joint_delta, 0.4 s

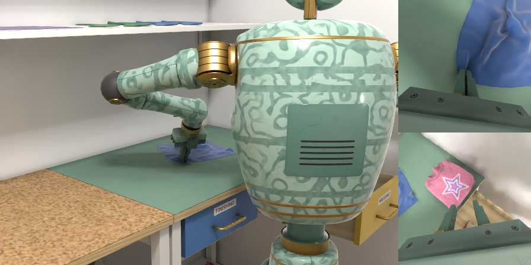R joints 64 34 -55 119 86 -123 97, 517 -132 976, 49 9 -86, 17 -99 0, 38. L joints 68 66 -91 123 57 -87 120, 449 332 824, 44 20 -87, 41 -91 0, 2. Torso joints 304. Base. Camera -1164 289 1312, 97 -1 -24, -1 -100 0

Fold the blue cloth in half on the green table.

R499501501501500501499500 L516438513442518511443502 B489492538
